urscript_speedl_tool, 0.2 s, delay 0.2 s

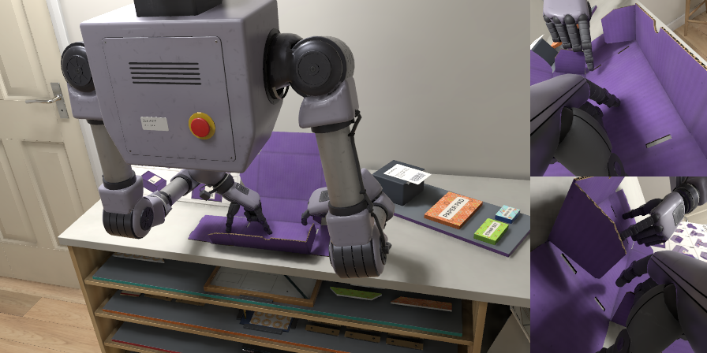R 96 793 1205, 11 87 49, -95 -6 32, 55, tips 15 2 124, 25 100 124, 5 43 74, -11 40 66, -27 37 59. L -117 817 1236, 0 100 -1, -99 0 14, 73, tips 15 13 123, 26 -107 124, 5 -44 74, -11 -40 66, -27 -37 60. Base. Camera 829, -4 47 88, 100 9 0

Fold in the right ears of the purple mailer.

speedl(in_tool([0.002, 0.003, 0.001, 0.00, 0.00, 0.00]), a=5) # right
rq_move(120) # right
set_thumb([0.000, 0.000, 0.000]) # right
set_index([0.000, 0.000, 0.000]) # right
set_middle([0.000, 0.000, 0.000]) # right
set_ring([0.000, 0.000, 0.000]) # right
set_little([0.000, 0.000, 0.000]) # right
speedl(in_tool([0.000, 0.000, 0.000, 0.00, 0.00, 0.00]), a=5) # left
rq_move(101) # left
set_thumb([0.000, 0.000, 0.000]) # left
set_index([0.001, 0.006, 0.001]) # left
set_middle([0.000, 0.000, 0.000]) # left
set_ring([0.000, 0.000, 0.000]) # left
set_little([0.000, 0.000, 0.000]) # left
set_base([0.000, 0.000, 0.00])
